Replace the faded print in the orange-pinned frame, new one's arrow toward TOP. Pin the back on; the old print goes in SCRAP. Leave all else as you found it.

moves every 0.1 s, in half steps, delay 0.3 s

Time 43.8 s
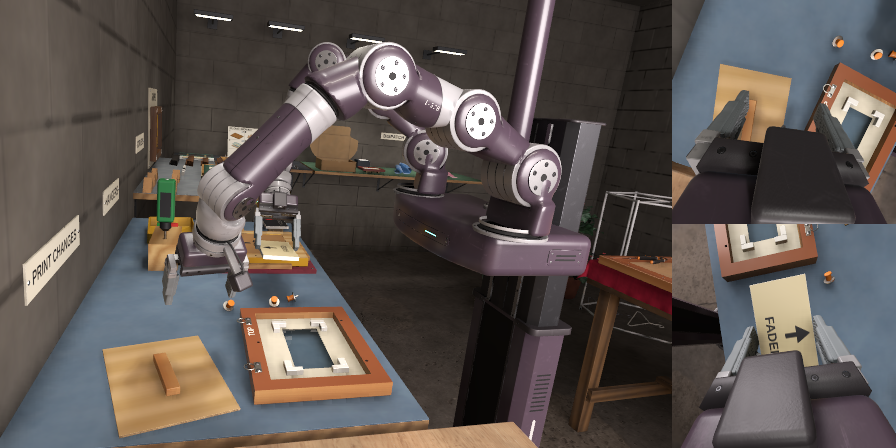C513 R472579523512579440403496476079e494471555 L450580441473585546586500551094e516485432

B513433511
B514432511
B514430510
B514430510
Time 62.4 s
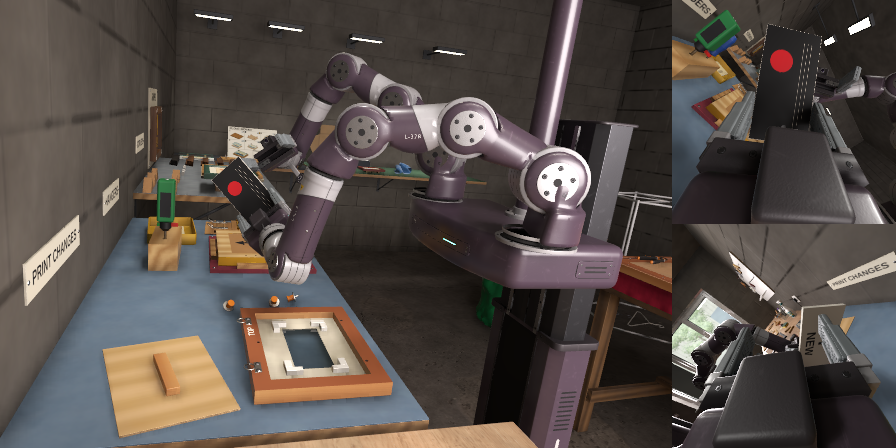C513 R460524526478490403422561511093e507474567 L463553508460474588569429511079e514505454

hold
hold
hold
hold
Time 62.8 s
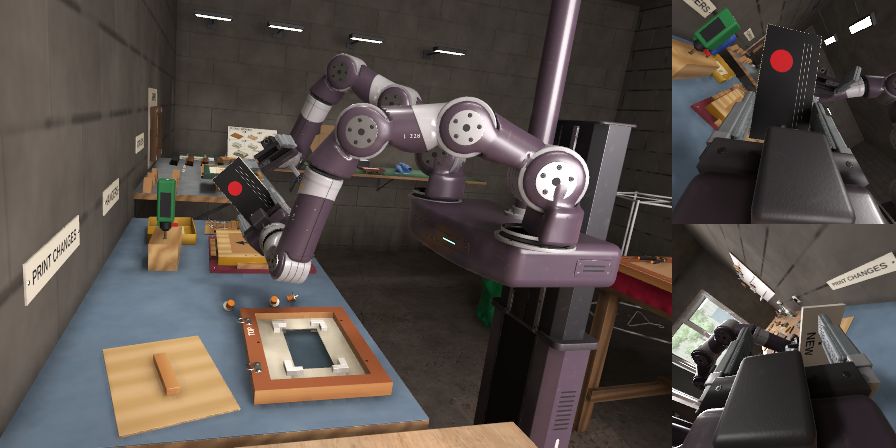C513 R460525527478489403422562511093e507474566 L463553510460474588569429511079e514505454

L502498501
hold
R501500496498502499500 L501494498502500501500
R494516492490506499500 L490480497513496500500
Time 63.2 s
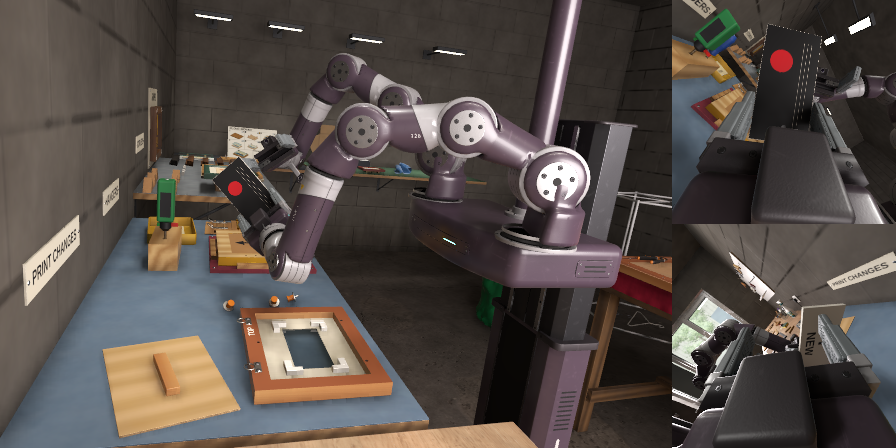C513 R460525527478489403422561511093e507474566 L463553509460474588569429511079e514505454

R487532489482510497500 L480464498523492501500
R482540492478514495500 L473458498529492503500
R482540492478516495500 L473456498530492505500
R482540490478516495500 L476456497529492507500
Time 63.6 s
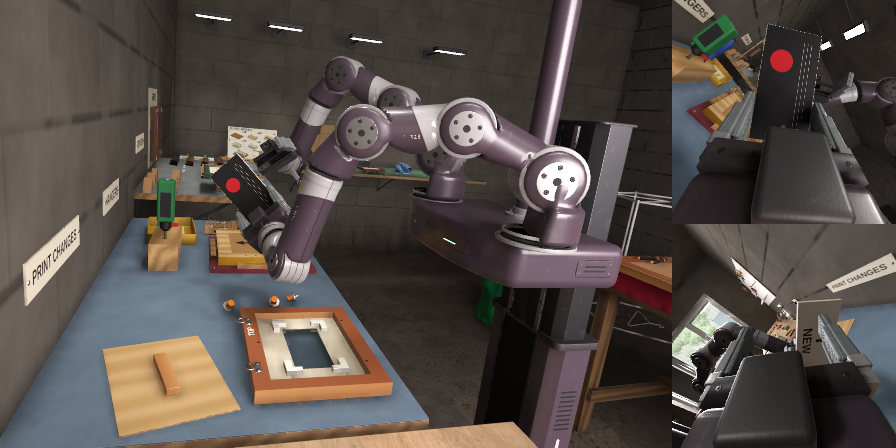C513 R459527526475484404423563510093e506476566 L461550509458469585569428508079e514506455

R485536489478514495500 L480460496526494510500
R492520493 L489476496517498507500
R499506496496504499500
hold
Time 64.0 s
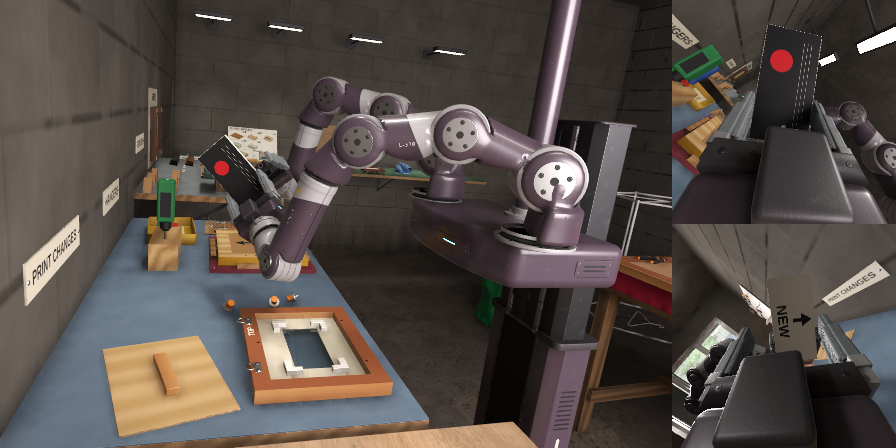C513 R454536524465470411426567507093e499489566 L455542509456450575572431497079e514510459

hold
R490486472
R479476447
R478476443498500499500
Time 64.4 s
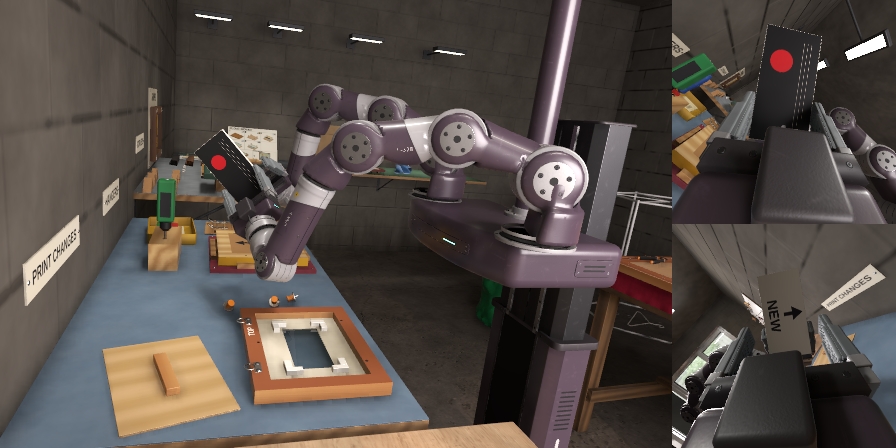C513 R453538524462467413427568507093e497493565 L454540509456446572573432493079e514512460

R485480455
R489484467
R491486474
R497490482
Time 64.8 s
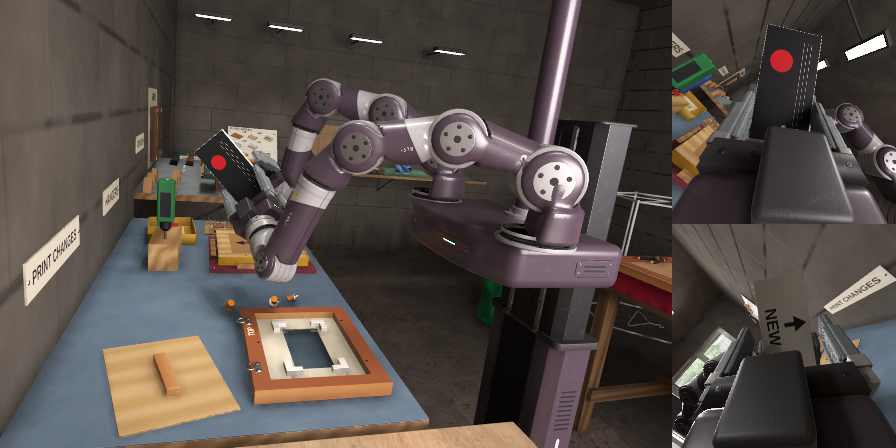C513 R449534514462467414427568506093e496491559 L454540509456446572573432493079e514512460

hold
hold
R503498499
R503498499502500501482
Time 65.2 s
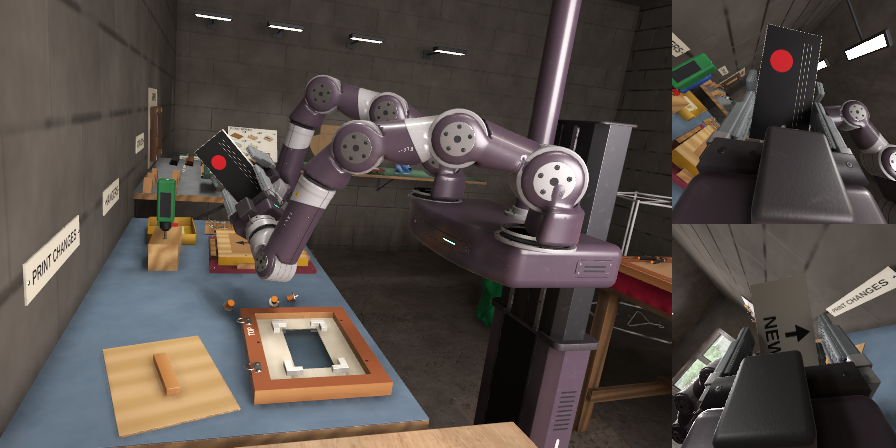C513 R447532510462466414427568506093e495489554 L454540509456446572573432494079e514512460

R503498499
hold
hold
R503498499500500500495
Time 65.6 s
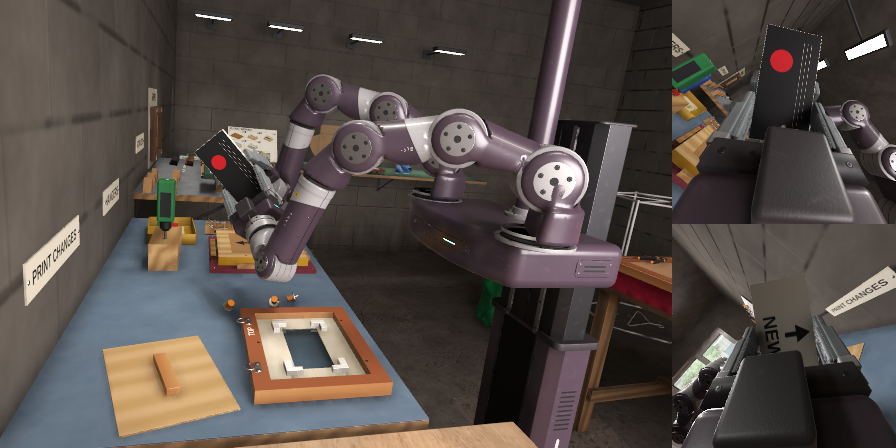C513 R447532510462467414427568506079e495489554 L454540509456446572573432493079e514512460

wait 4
R502498501
hold
hold
hold
L505496497500500500515
hold
hold
hold
L508506488
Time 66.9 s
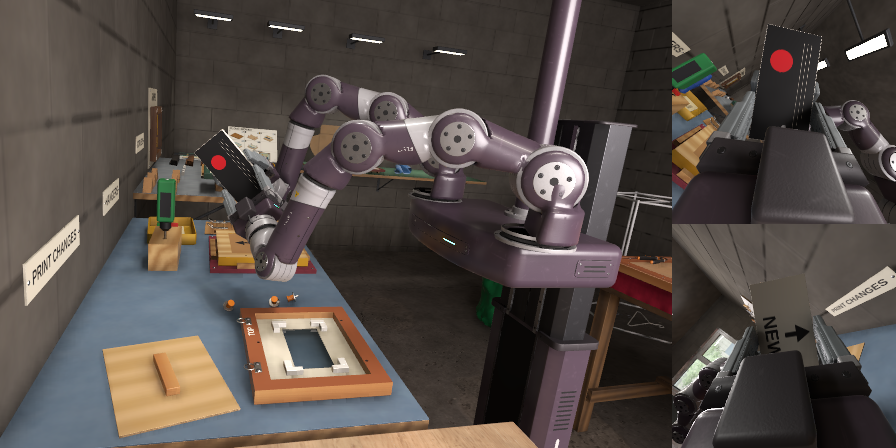C513 R447532510462467414427568506079e495489554 L454540509456446572573432494091e514512460

L520520469
L529532455
L532532451
L527534448493500502500
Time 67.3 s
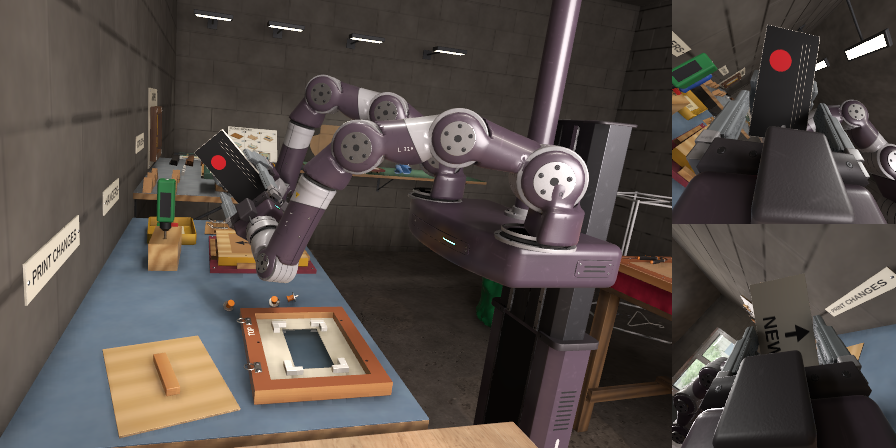C513 R447532510462467414427568506079e495489554 L455541507456446572573432494094e514512459

L517538438480502502500
L508538433472506504500
L501534435465506504500
R512504487507496504500 L496530440463506503495
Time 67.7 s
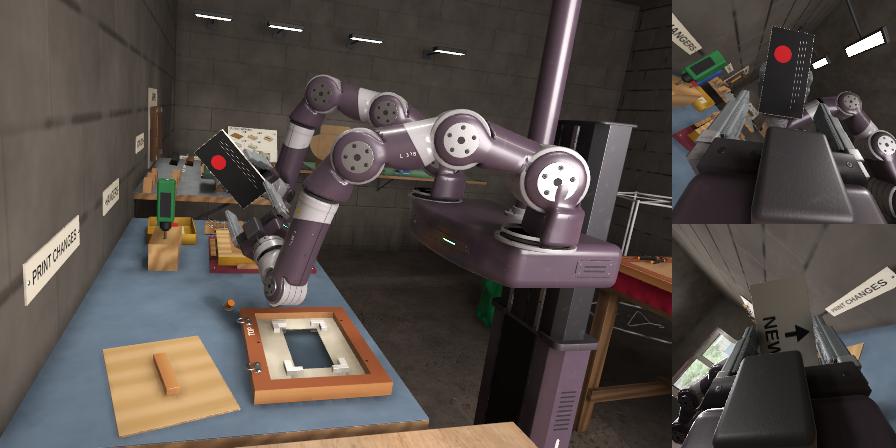C513 R447532510462467414427568506079e495489554 L460549497456449574573432497094e513515452

R529518469517488512500 L492526445461506503500
R539528456524484516500 L491526447461506503495
R543534451529482515500 L490526446461506503500
R543534451531482516500 L488526446461506503493
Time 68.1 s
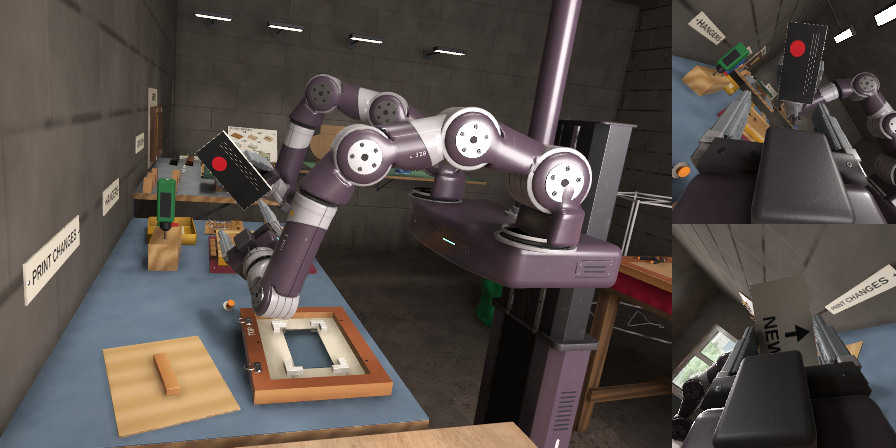C513 R448533508465469412425566507079e495489554 L460557483460468586575435510089e513514437

R543534451531480516500 L490526446461504503500
R542536452529480515500 L490526446461504503493
R542536452529482515500 L490526446461506503500
R542536454531484516500 L487526448461506503493
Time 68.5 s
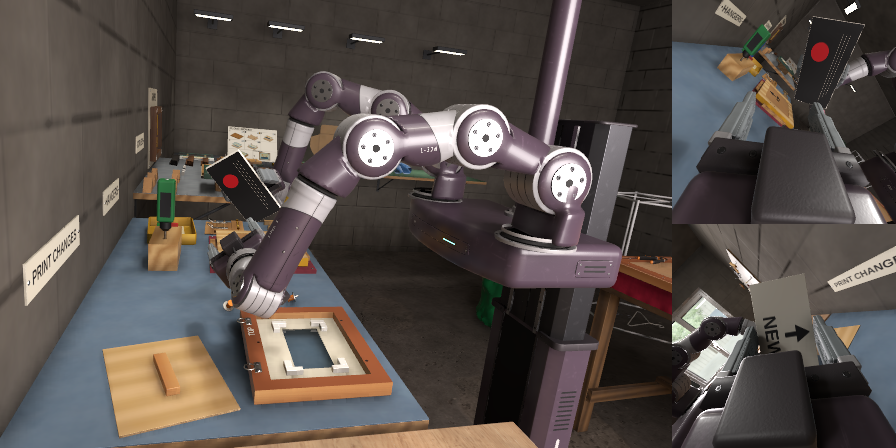C513 R457541498479485403417555510079e495487550 L457563472465493593577441525077e514510427

R542538454531482516500 L487524448461504503500
R541538456529482515500 L487524448463504503493
R541538456529482515500 L487526448461504503500
R541538456528482517500 L487528448461504503494
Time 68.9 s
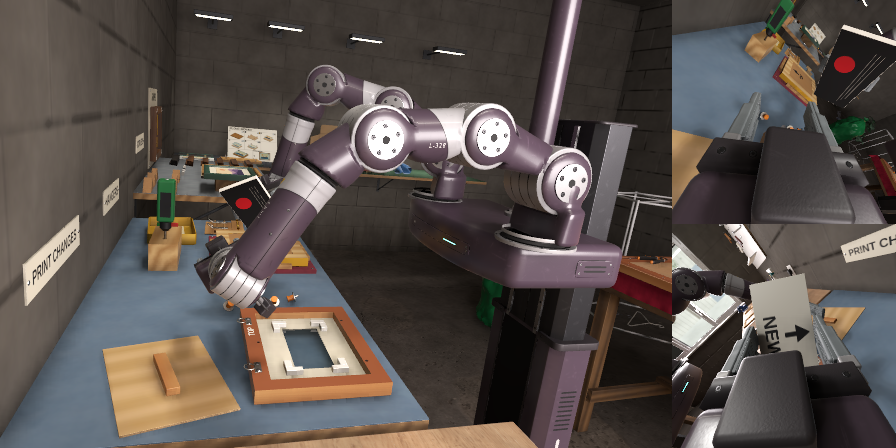C513 R465549488492505400410542509079e496484545 L454569460468519593579452537063e516506421

R541540456530482518500 L487526448461506503500
R540540458531482516500 L487528448461506503494
R540540458529482515500 L487528448461504503500
R540542458529482515500 L485528447461504503497
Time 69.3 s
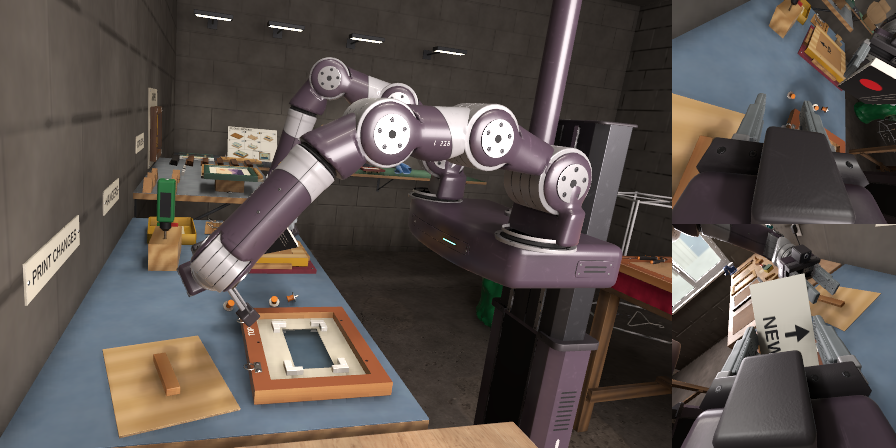C513 R473558478504525403405530504079e497481536 L451575449471544585582465546050e517504417

R538544458531482516500 L486528445461504503500
R538544458531484516500 L486532445461506503500
R538544458529484515500 L487534448461506503500
R538546458528482517500 L486540450463504503500
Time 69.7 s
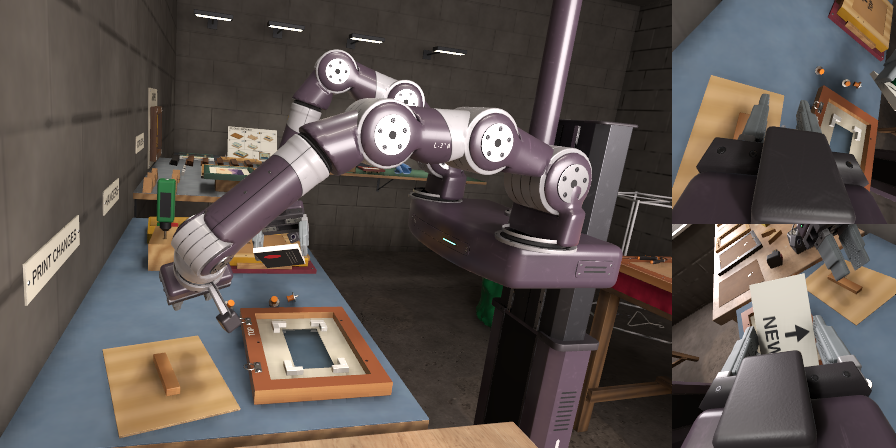C513 R482568469512547412402518496079e499478526 L447582437473565571584481550041e517504416

R538548458528482517500 L488548457468502502500
R539554456529484515500 L492542470477502501500
R540560454531484516500 L498520487
R534560458525486514500
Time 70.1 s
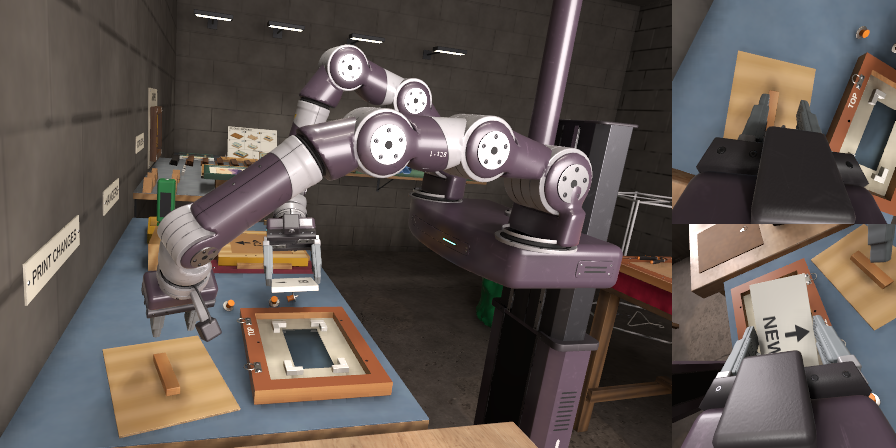C513 R489578459515566426401508486079e503476513 L444590425474581552586496550041e516507416

R525554466517490512500 L503498503
R515540478508494507500
R507518492503498503500
R502502501
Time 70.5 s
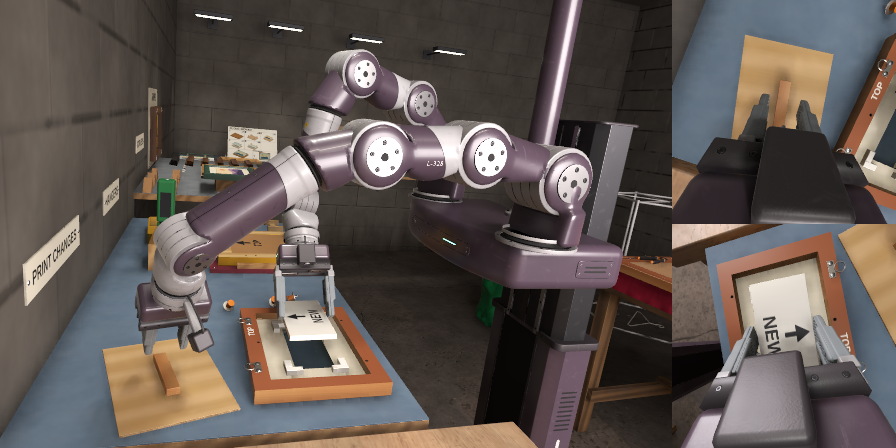C513 R496591449515580442403501476079e508480499 L443594422474585546587500550041e515511417

hold
hold
hold
hold
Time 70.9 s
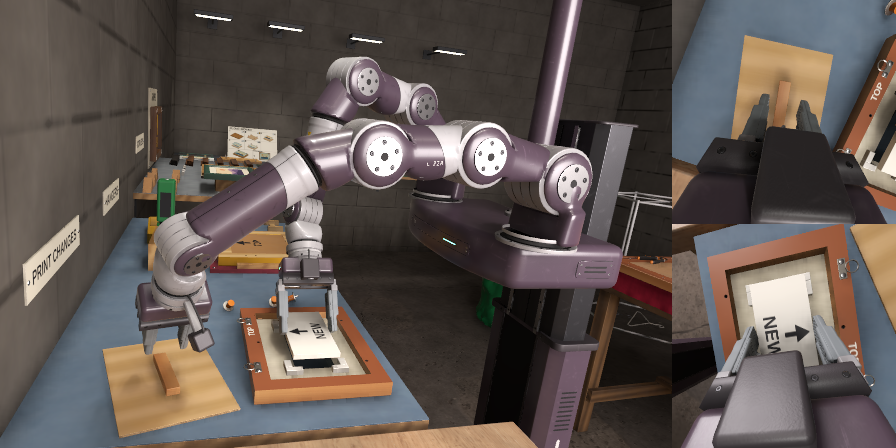C513 R498595447514582445403500475079e509483494 L443594422474585546587500550041e515511417

R501498504 L503498505
hold
L503498505
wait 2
R503508503
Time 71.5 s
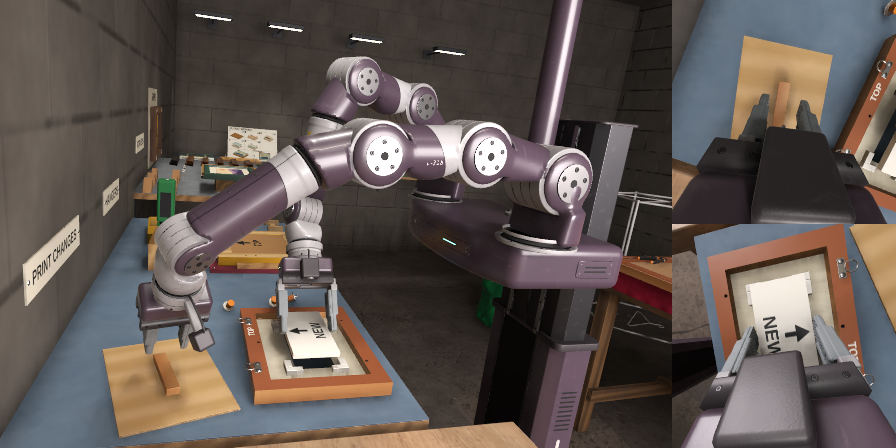C513 R497595447514582445403500475079e509483494 L443594423474585546587500550041e515511417

R505516506497500501500
R503518505
R503516503
R504516501
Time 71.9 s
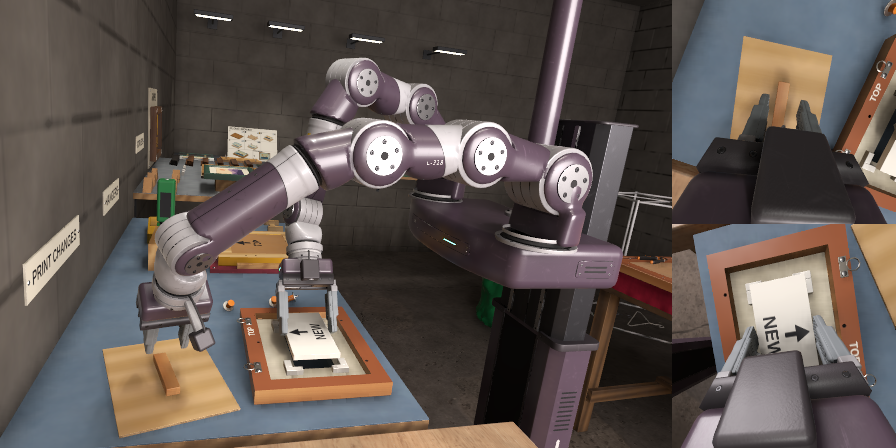C513 R498596447514582445403500474079e509484494 L443594423474585546587500550041e515511417

R502514501
R501510503
hold
R501508503500502500500
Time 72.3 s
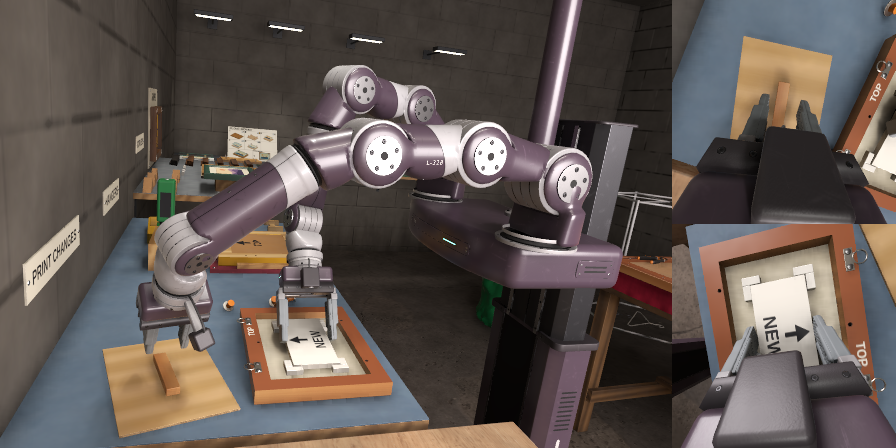C513 R498600447514582444403499474079e508487493 L443594423474585546587500550041e515511417

hold
hold
R501498503
R501486503
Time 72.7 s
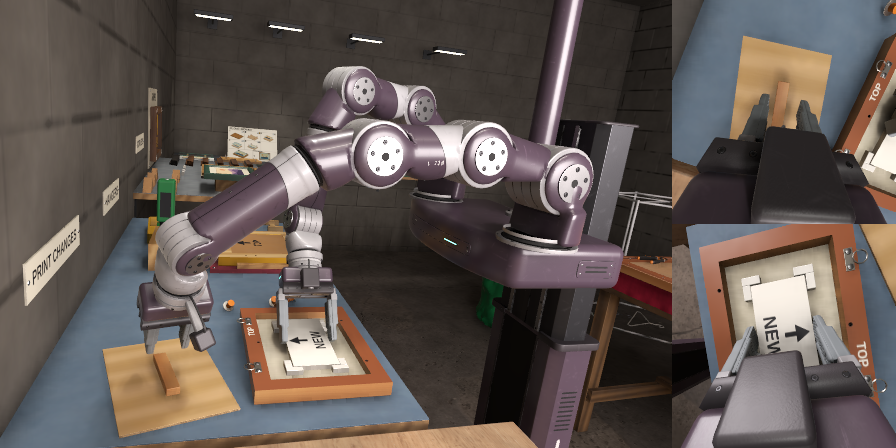C513 R498600447514581443403499474079e508488494 L443594423474585546587500550041e515511417

R500474500498502499500
R500470500494500500500
R499480502
hold
hold
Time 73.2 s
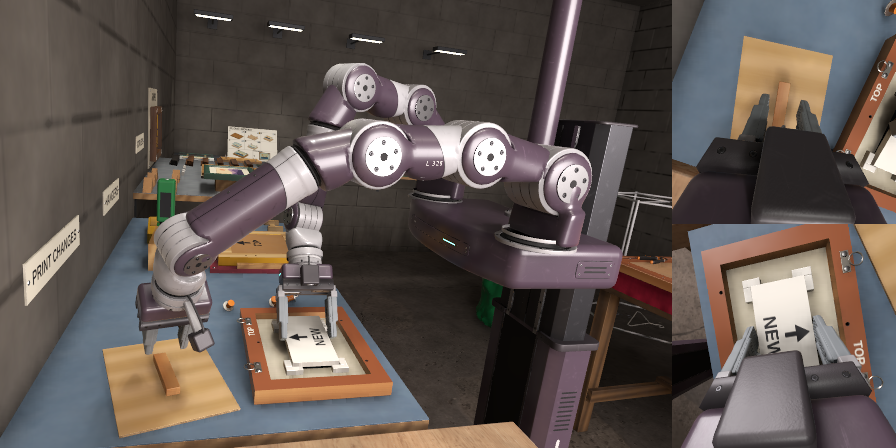C513 R498598447514581443403499476079e508486494 L443595423474585546587500550041e515511417

R502498501
R502500501
R503506503496500499500
R503514503494502498500
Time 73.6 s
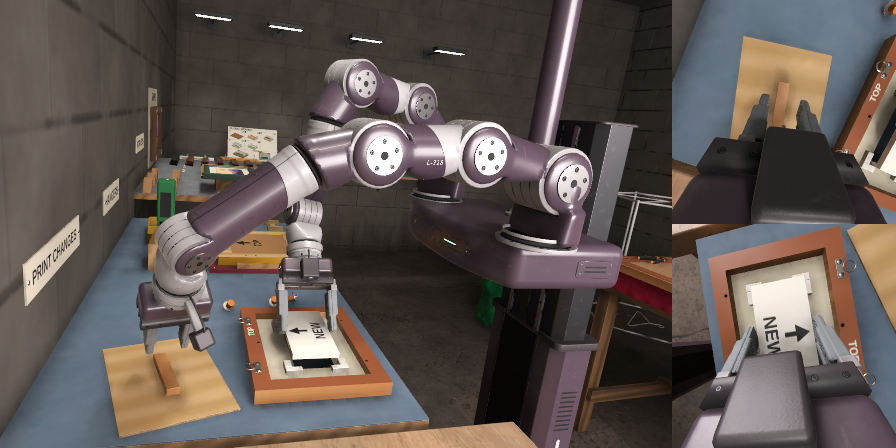C513 R497595447514580441403499475079e508484495 L443594423474585546587500550041e515511417

R503516503
R504516501498500499500
R502516501
R501514503
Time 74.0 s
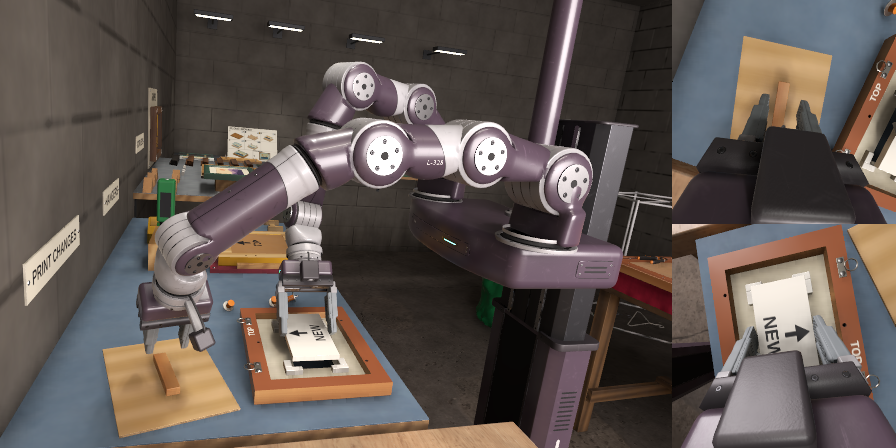C513 R497597447514579440403499476079e508486495 L443594423474585546587500550041e515511417

R503510503
hold
hold
R503498503
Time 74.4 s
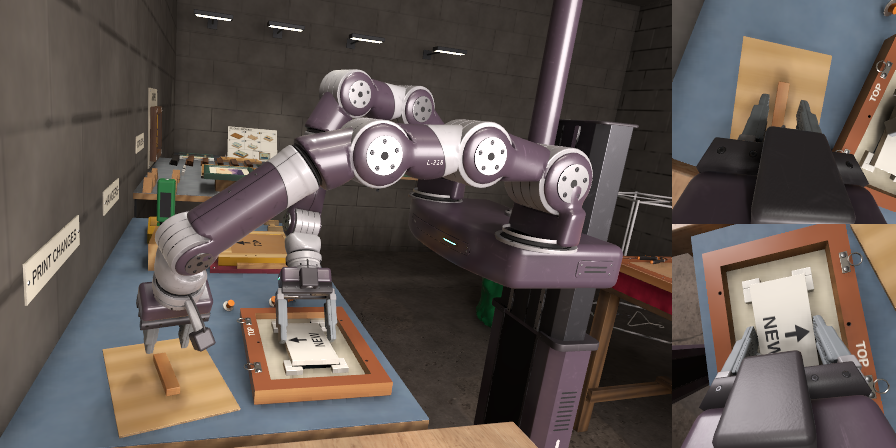C513 R497600447514577438403499476079e506489495 L443594423474585546587500550041e515511417

R503486503
R500474500508498500500
R499470502512498502500
R499480502
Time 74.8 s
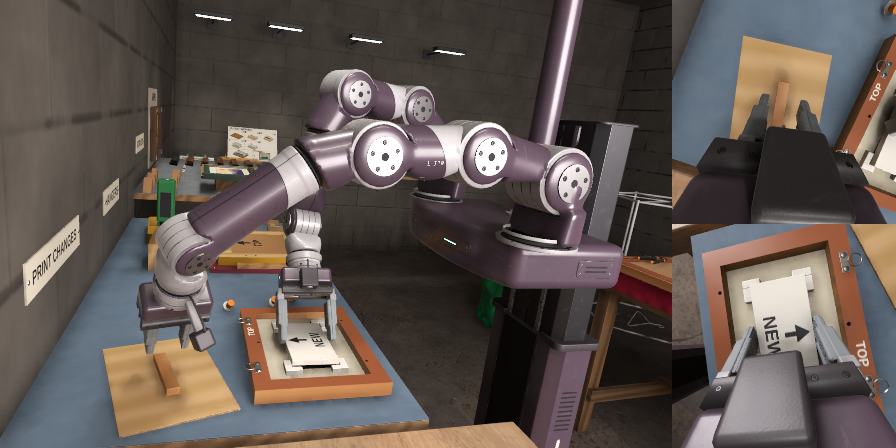C513 R498600448514578439403499476079e506489495 L443595423474585546587500550041e515511417

R500492500504500501500
hold
hold
R504508501
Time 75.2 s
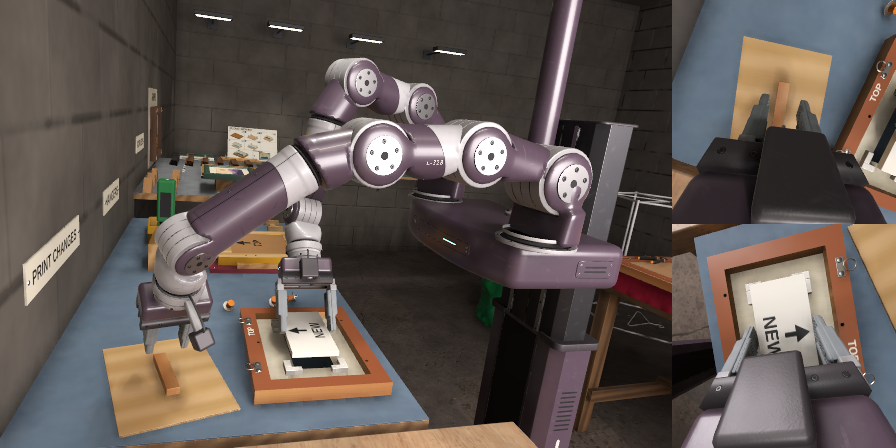C513 R497595447514581443403500475079e509484495 L443594423474585546587500550041e515511417

R506516502498500499500
R506518502
R503518503
R501516503
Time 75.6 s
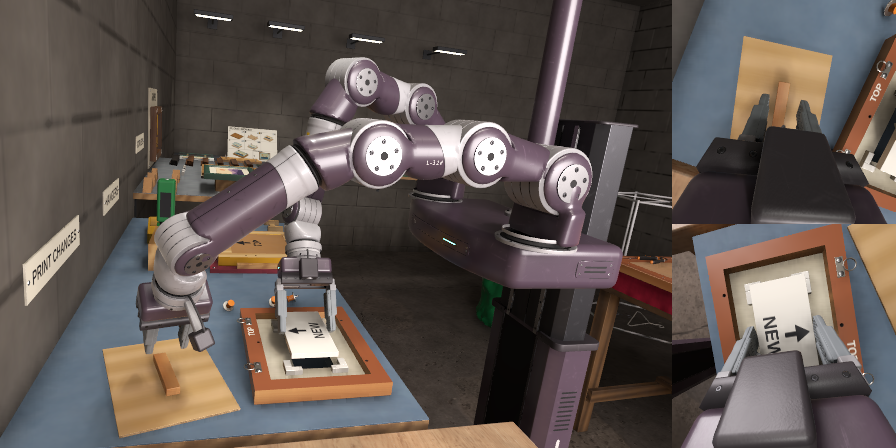C513 R497596447514582444403500475079e509484494 L443594423474585546587500550041e515511417

R502514501
hold
hold
hold
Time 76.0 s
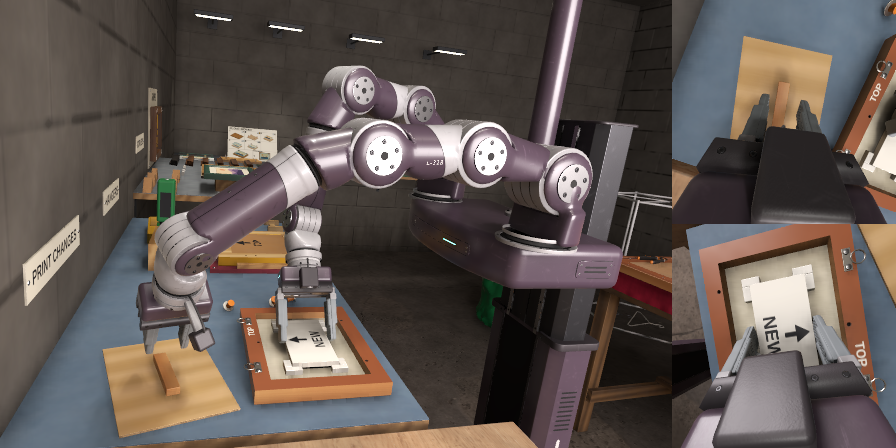C513 R497600447514581444403500475079e508488494 L443594423474585546587500550041e515511417

R501500503500500500513 L501522503500500500493
R501496503 L499544504
R500476506499502502500 L499546504
R496452511501504503500 L499534502499500502500
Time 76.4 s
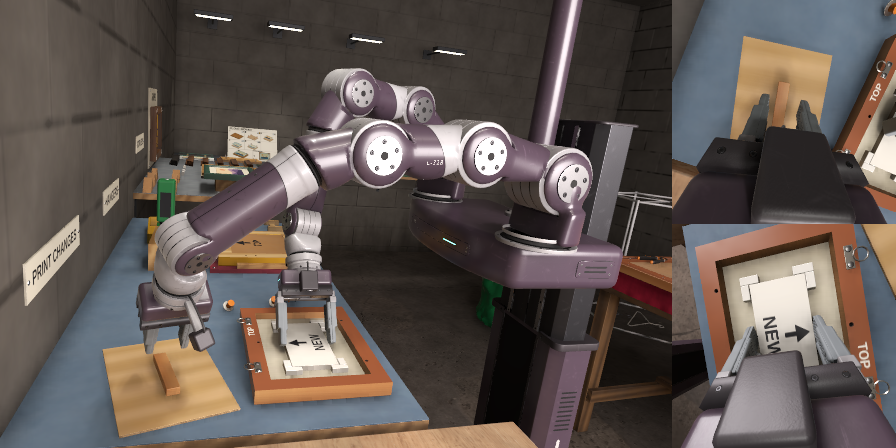C513 R498601447514581444403500475079e508489493 L443594423474585546587500550041e515511417

R487438527504514508500 L504518501
R478434543508522515497 L504504501497500501466
R474442550510526520500 L503496503
R470454549512528521500 L503494503500500500500
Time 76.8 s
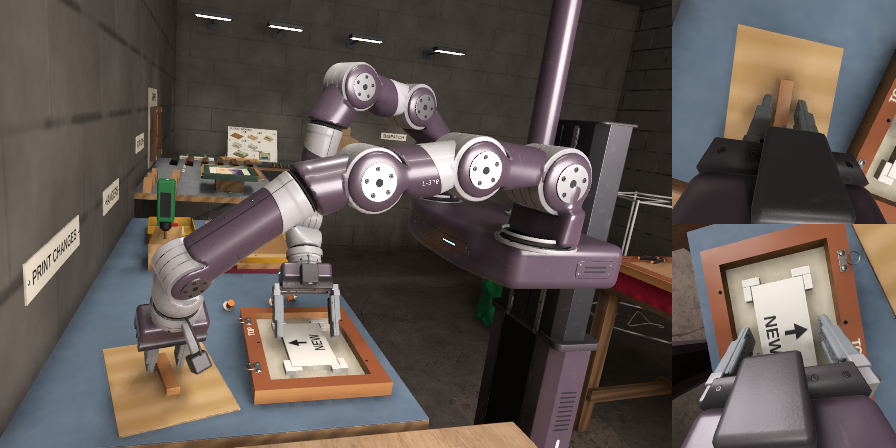C513 R497596448513582444403499477092e509484495 L442603423474585546587499549034e515521417

R470460549517528520500 L503476503
R471464547519526519500e538460514 L507454504
R475468547521528515482e534468511 L525436514500504500500
R477470547522530509471 L547428525500506500500
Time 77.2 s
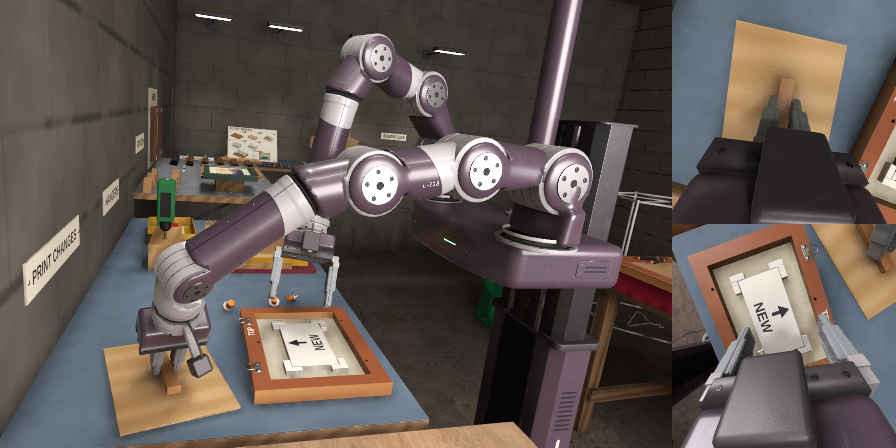C513 R491584458492585448401487495092e516470501 L443604423474585546587500549019e515521417

R479470548522532503500 L566436537500510500500
R479470546519532500490 L578450545501512498500
R478474543517534499500 L585468550499512497500
R479476542517534499491 L589478551499512497500
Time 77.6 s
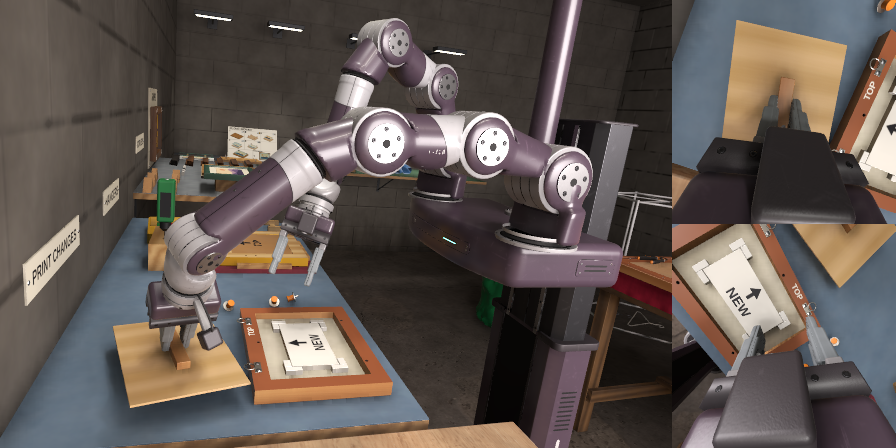C513 R485577467474590465404477513060e524462505 L447593426474585546588501548019e516504418

R481474540518536497500 L591488551501514498500
R481474540516536497493 L591496551501514498500
R482478538512534495500 L589506551501514498500
R482478536509534492500 L591512551501514498500
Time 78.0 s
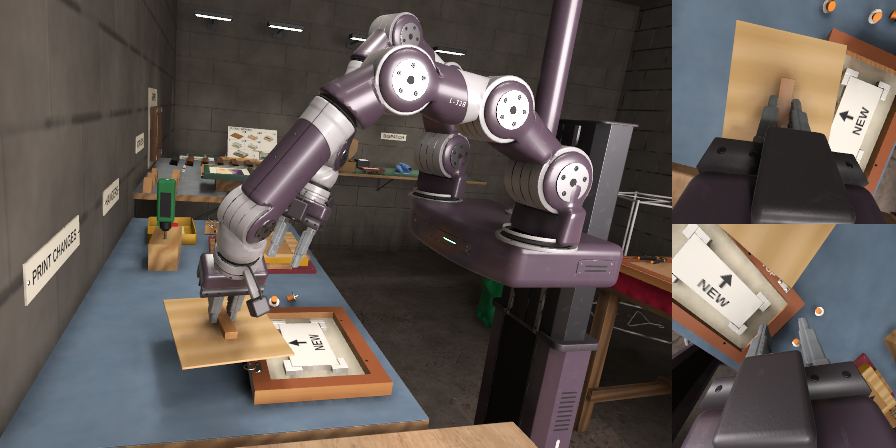C513 R480572477468593483409475533041e529459508 L464585436478585547591501541019e522485422

R485480535502534486500 L587522550501512498500
R486480531495532482500 L582530547500512500500
R489482528489530482500 L564538537500510500500
R490484524486526483497 L541538523
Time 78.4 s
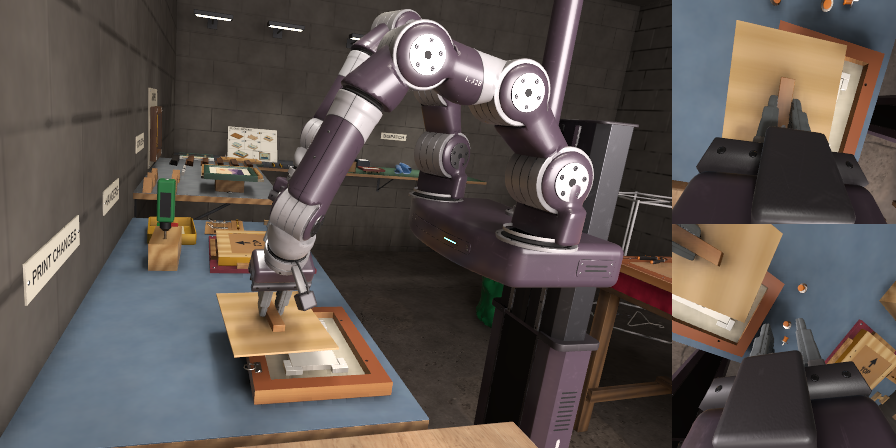C513 R476567485471596500419475553034e529457509 L483586446483585549595500532019e527477427

R493490515489516488500 L522526511
hold
hold
hold
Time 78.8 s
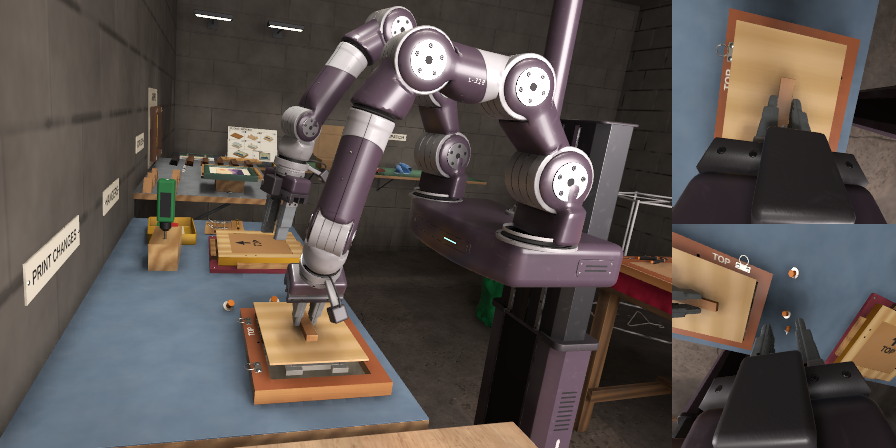C513 R474563491483599498430490571031e525456514 L496594454486585550597500526019e528480430

L502498501500502500500
hold
hold
hold
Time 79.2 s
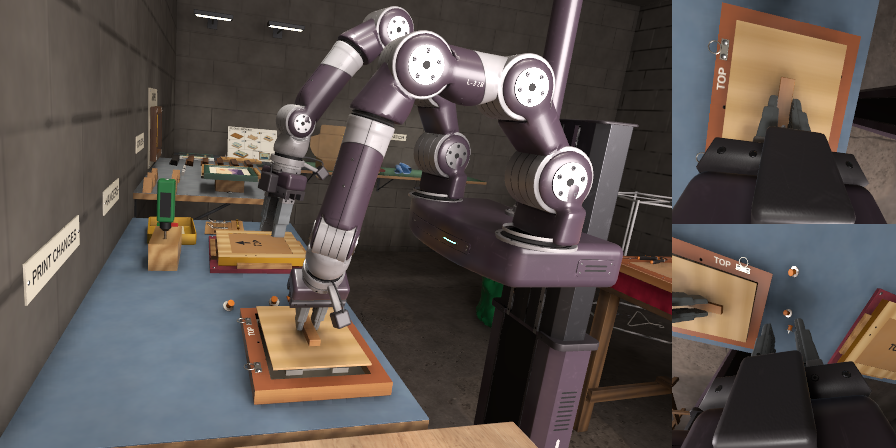C513 R473563491486599496432493572031e524456515 L497595454486585551597500526019e528480430

hold
R504498501
R504498499 L500498500
hold
R502498501
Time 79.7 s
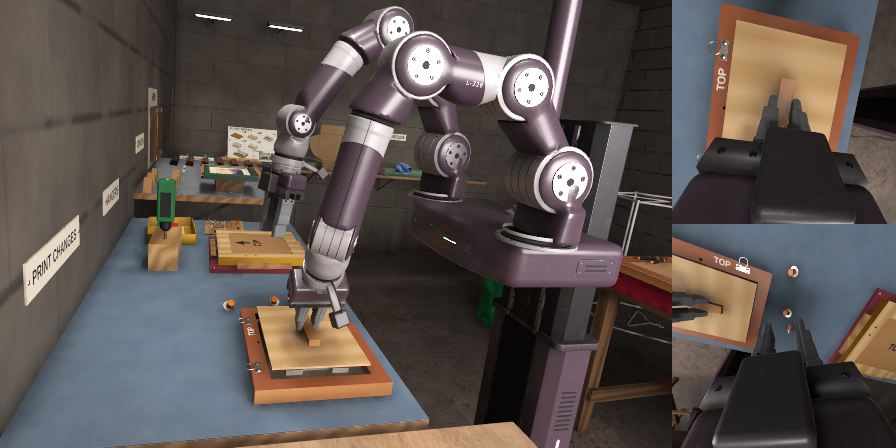C513 R473563491485599496431493572031e524456515 L497595454487585551597500525019e528481430

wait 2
L502504501502498501500
L504510499
L503512499
L502510501
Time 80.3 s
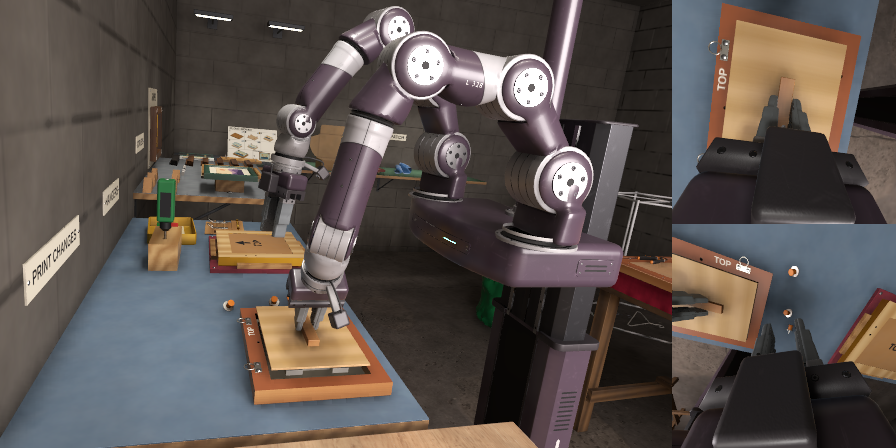C513 R473563491485599496431493572031e524456515 L496595454487585551597500525019e528481430

L502510501
L502510501
L502506501
L502500501
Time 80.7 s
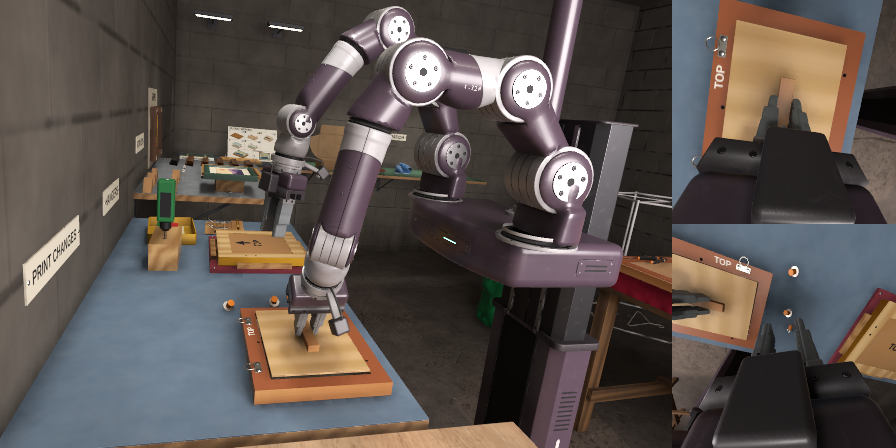C513 R473563491485599496431493572031e524456515 L497598454486585551597500526019e527483429

hold
hold
R517526512502514492500 L502502501
R532552525503528484500 L504506501
R537566530503532482500
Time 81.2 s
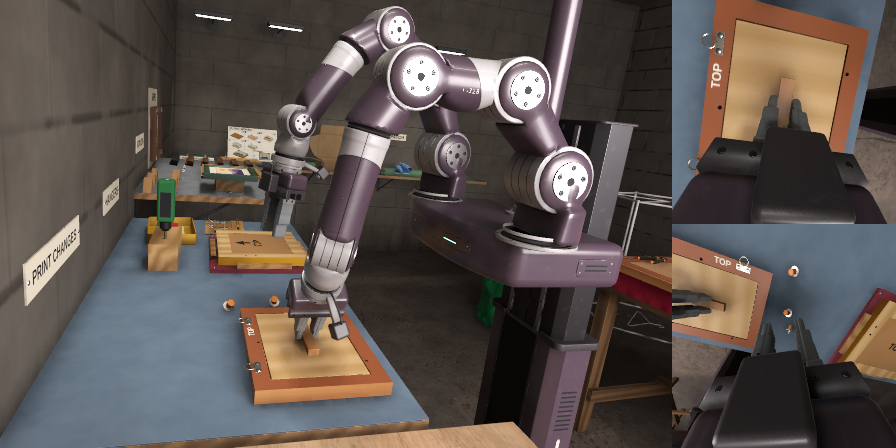C513 R473563491485599496431493572031e524456515 L497599454486585551597500526019e527484429

R537568530503532482500
R538570526504532480500
R536572526506530481500
R529572522507524485500
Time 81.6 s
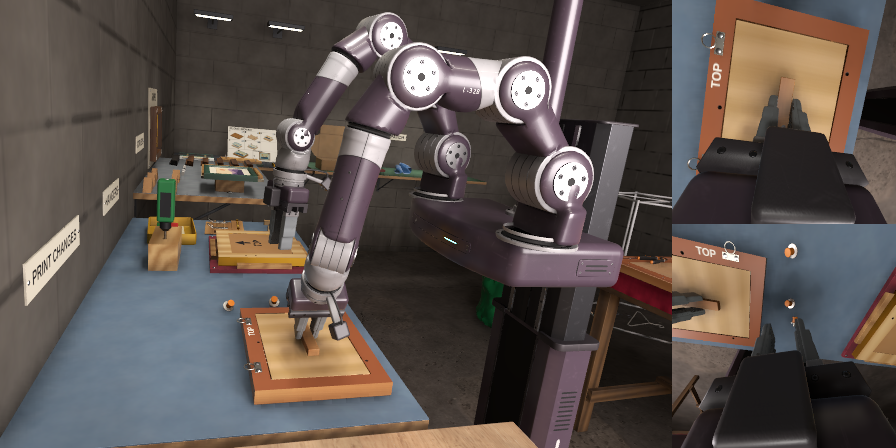C513 R478572495494600500443497582031e520460514 L497599454486585551597500526019e526485429

R524568516506518487500
R514542509502510492500
hold
R502498501500500500500
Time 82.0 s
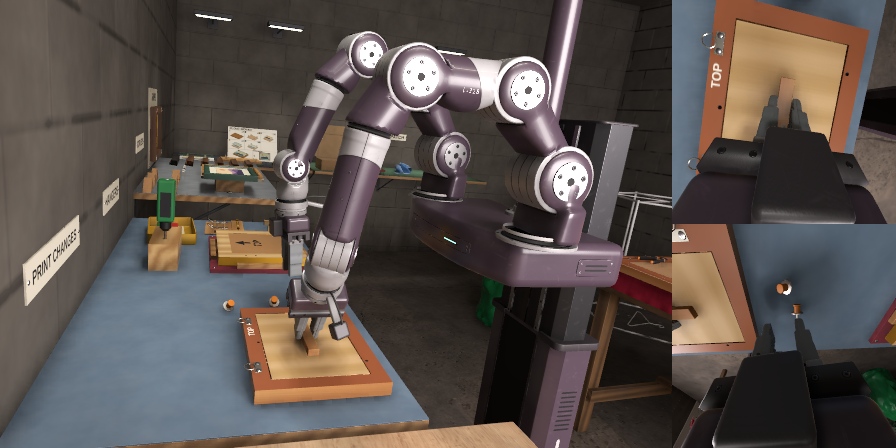C513 R485588501508600503462500593031e511471512 L497599454486585551597500526019e527485429

hold
hold
R502498501
hold
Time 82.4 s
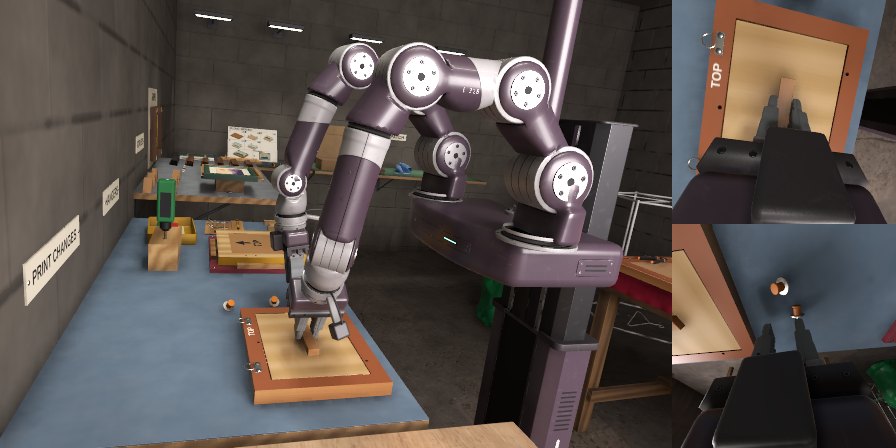C513 R487594502512599504467500594031e508475511 L497599454486585551597500526019e527485429

R500498500500492500500
R495496496500478500500
R491496495500468500500
R491496495500466500500
R491496495500464500500
R491496495500464500500
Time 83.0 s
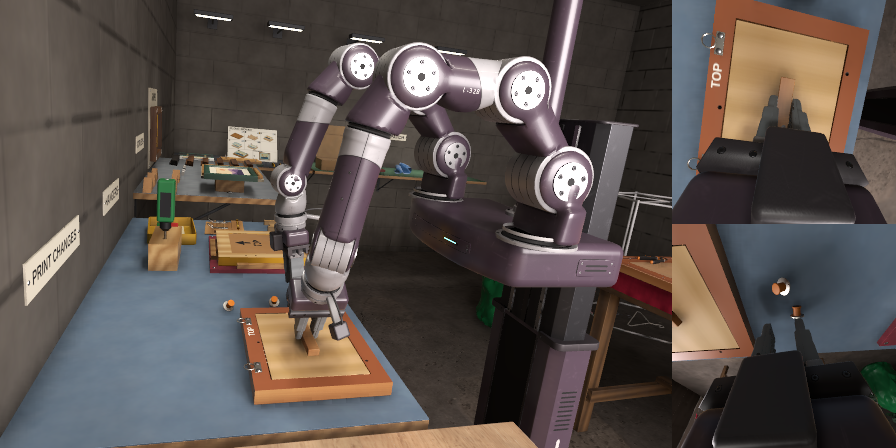C513 R486594502512599505460500592031e508475511 L497599454486585551597500526019e527485429

R491498495500464500500
R493498496499466502500
R493496496499466502500
R491496495500466500500
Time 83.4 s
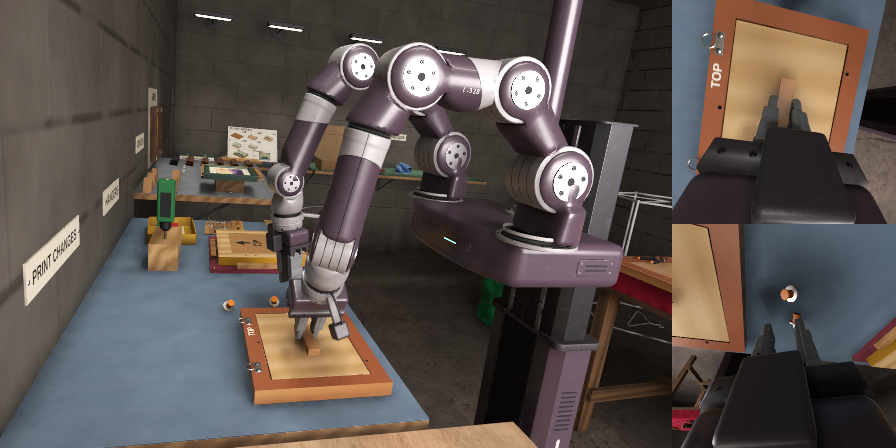C513 R484593501510599508437500578031e508476509 L497599454486585551597500526019e527485429

R491498495500466500500
R491498495500464500500
R491498495500464500500
R491498495498466499500
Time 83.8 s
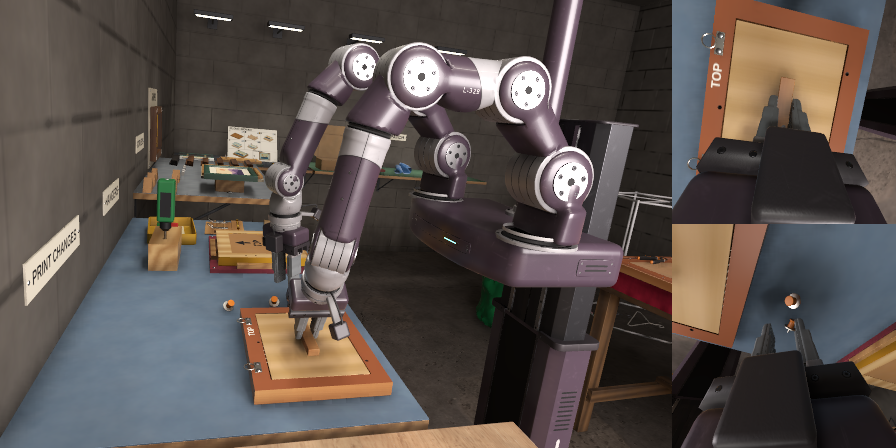C513 R482593500507599511419500559031e509476508 L497599454486585551597500526019e527485429

R491498495498466499500
R491498495500466500500
R492500493500466500500
R492500493499464502500
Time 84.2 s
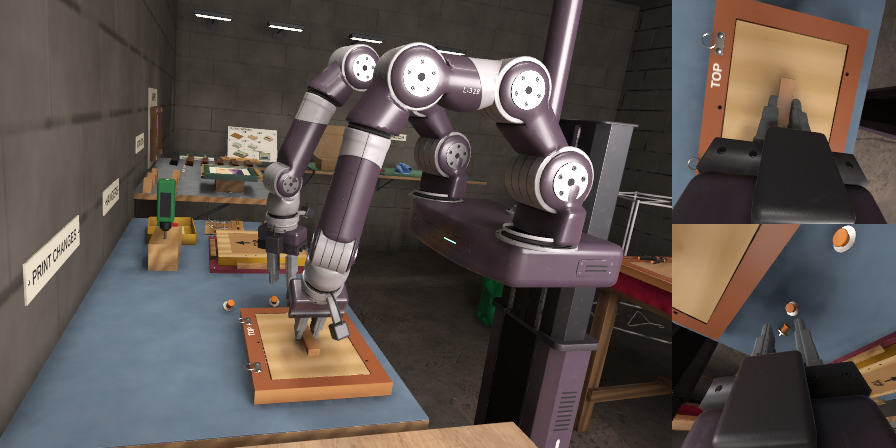C513 R480593498505599512406500535031e509476507 L497599454486585551597500526019e527485429

R491502495499464502500
R491506495500466500500
R493506496500474500500
R499502497500488500500
